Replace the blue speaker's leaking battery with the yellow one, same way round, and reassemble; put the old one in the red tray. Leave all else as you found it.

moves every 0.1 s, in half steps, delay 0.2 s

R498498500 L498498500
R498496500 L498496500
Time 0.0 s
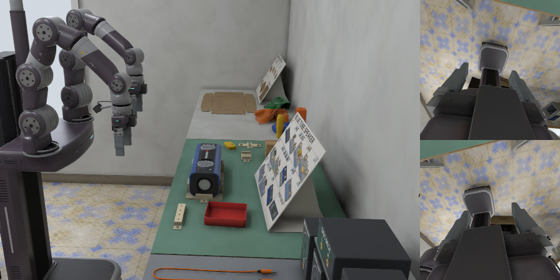C519 R430629601500600499493499400094e375530608 L429619675500600500494500400094e373528700

R498488500e500490500 L498488500e500490500
R498476500e500478500 L498478500e500478500
R498466502e502466500 L498466500e502466500
R498458502e500460500 L498458500e500460500
R500450500e496456501 L500448500e498456500
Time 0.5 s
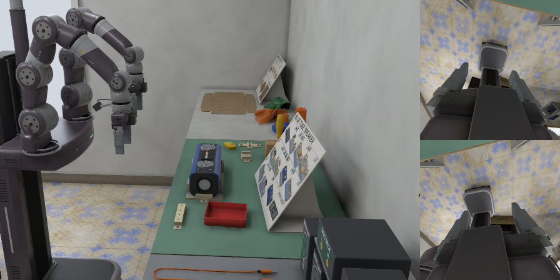C519 R430626601500600500493500400094e374528608 L429617675500600500494500400094e373526700

R500446500e494456501 L498446500e496454501
R498448500e496454501 L498448502e498452500
R498450500e500452500 L498452502e500452500
R498452500e502452500 L498454500e502454500
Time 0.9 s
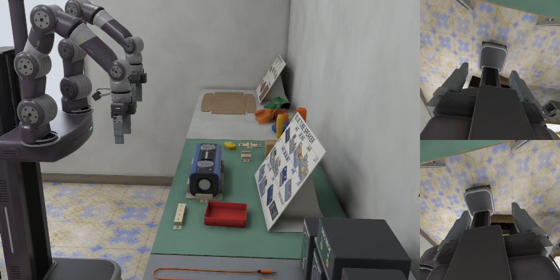C519 R430616601500600500493500400094e374519609 L429607675500600500494500400094e373517700

R498454500e502454500 L498454500e500454500
R498454500e500454500 L498454500e500454500
R498452500e500454500 L498452500e500454500
R498452502e500454500 L498452500e500454500
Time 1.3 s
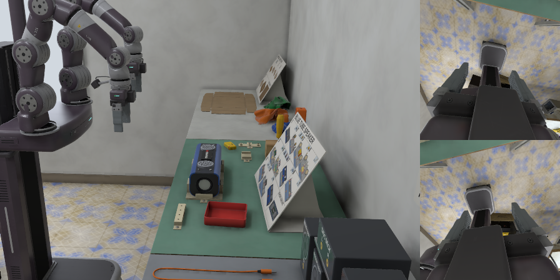C519 R430607601500600500493500400094e374509608 L429597675500600500494500400094e373507700

R498454502e500454500 L498454500e500454500
R498454500e500454500 L498454500e500456500
R498454500e502454500 L500454500e500456500
R498452500e500454500 L500452502e500454500
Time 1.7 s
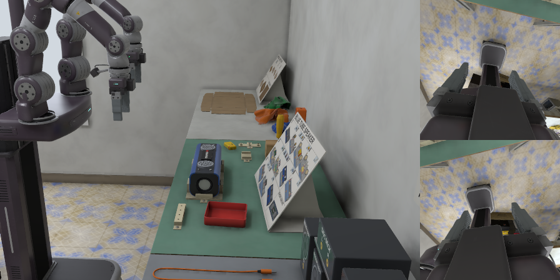C519 R430597601500600500493500400094e374500609 L429588675500600500494500400094e373498700

R498452500e500454500 L498452502e500452500
R498452500e502452500 L498454500e500454500
R498454500e502454500 L498454500e500456500
R500456500e500456500 L498454500e500456500
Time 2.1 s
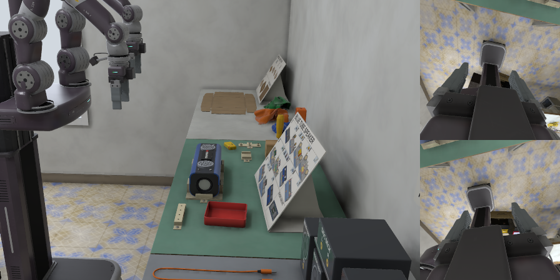C519 R430587601500600500493500400094e374490609 L430578675500600500494500400094e373488700

R500456500e500456500 L498456500e500456500
R498462502e504458499 L498462500e502458500
R498470502e506462499 L498470500e504464497
R498482500e504476499 L498482502e504476499
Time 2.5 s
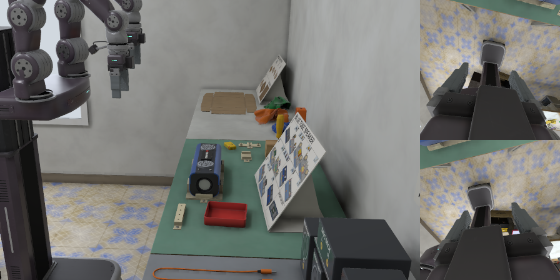C519 R430578601500600500493500400094e374481608 L429569675500600500494500400094e373479700

R498492500
L498498500
hold
hold
